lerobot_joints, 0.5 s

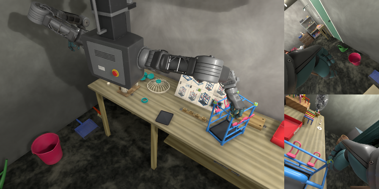R joints 50 121 -82 117 -116 78 -49, 186 -692 295, 0 0 -100, -54 -84 0, 10, tips 15 33 124, 23 57 125, 6 59 126, -10 41 58. L joints 43 144 -54 140 108 -101 166, 113 523 453, -1 1 -100, 95 -30 -1, 26, tips 15 -26 124, 24 -68 126, 6 -67 125, -10 -40 66. Torso joints 515. Base. Camera -733 -682 1078, 64 44 -63, 55 -84 -3
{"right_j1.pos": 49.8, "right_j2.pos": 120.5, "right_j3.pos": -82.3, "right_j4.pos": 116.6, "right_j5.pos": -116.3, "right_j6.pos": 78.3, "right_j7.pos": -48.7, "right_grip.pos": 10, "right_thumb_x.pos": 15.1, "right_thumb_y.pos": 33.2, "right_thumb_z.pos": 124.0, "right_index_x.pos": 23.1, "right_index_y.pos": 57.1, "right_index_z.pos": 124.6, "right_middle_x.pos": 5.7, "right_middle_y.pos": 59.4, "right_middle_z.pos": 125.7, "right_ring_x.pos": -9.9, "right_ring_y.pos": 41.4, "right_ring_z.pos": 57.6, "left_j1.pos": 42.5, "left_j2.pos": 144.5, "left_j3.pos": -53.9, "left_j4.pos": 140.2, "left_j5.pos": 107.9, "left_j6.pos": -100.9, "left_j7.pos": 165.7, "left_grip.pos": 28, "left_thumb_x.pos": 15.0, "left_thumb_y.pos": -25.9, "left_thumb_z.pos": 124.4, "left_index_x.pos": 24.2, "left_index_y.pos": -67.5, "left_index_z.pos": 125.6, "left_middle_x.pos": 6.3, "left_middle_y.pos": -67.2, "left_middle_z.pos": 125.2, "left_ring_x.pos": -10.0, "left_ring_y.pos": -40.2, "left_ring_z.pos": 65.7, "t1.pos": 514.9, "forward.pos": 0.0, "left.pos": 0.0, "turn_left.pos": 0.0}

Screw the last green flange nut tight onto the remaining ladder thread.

{"right_j1.pos": 52.9, "right_j2.pos": 106.4, "right_j3.pos": -78.7, "right_j4.pos": 91.4, "right_j5.pos": -86.9, "right_j6.pos": 101.9, "right_j7.pos": -10.2, "right_grip.pos": 0, "right_thumb_x.pos": 16.0, "right_thumb_y.pos": 43.2, "right_thumb_z.pos": 121.2, "right_index_x.pos": 22.9, "right_index_y.pos": 53.4, "right_index_z.pos": 123.8, "right_middle_x.pos": 5.6, "right_middle_y.pos": 53.0, "right_middle_z.pos": 123.3, "right_ring_x.pos": -9.9, "right_ring_y.pos": 42.4, "right_ring_z.pos": 55.6, "left_j1.pos": 42.5, "left_j2.pos": 144.4, "left_j3.pos": -54.0, "left_j4.pos": 140.3, "left_j5.pos": 107.9, "left_j6.pos": -100.9, "left_j7.pos": 165.7, "left_grip.pos": 28, "left_thumb_x.pos": 15.1, "left_thumb_y.pos": -25.1, "left_thumb_z.pos": 124.5, "left_index_x.pos": 24.3, "left_index_y.pos": -68.4, "left_index_z.pos": 125.8, "left_middle_x.pos": 6.3, "left_middle_y.pos": -68.1, "left_middle_z.pos": 125.5, "left_ring_x.pos": -10.0, "left_ring_y.pos": -40.6, "left_ring_z.pos": 65.4, "t1.pos": 515.1, "forward.pos": 0.2, "left.pos": 0.0, "turn_left.pos": 0.0}
